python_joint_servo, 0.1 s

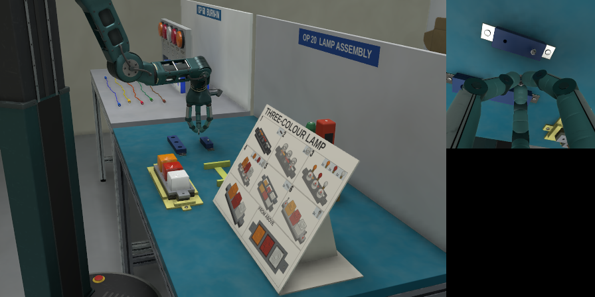R joints -49 14 77 36 -74 112, 298 350 74, 0 -1 -100, 39 -92 1, 5, tips 0 -10 153, 9 5 152, -10 6 152. Torso joints 829. Base. Camera 839 -1210 608, -26 90 -35, 96 28 1
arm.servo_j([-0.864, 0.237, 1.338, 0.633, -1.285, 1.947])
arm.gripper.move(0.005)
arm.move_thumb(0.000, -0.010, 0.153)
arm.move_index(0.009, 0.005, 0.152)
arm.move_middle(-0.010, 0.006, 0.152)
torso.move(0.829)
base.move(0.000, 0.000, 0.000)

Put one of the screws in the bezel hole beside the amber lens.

arm.servo_j([-0.787, 0.121, 1.521, 0.641, -1.422, 1.887])
arm.gripper.move(0.000)
arm.move_thumb(0.000, -0.005, 0.150)
arm.move_index(0.003, 0.002, 0.149)
arm.move_middle(-0.004, 0.002, 0.149)
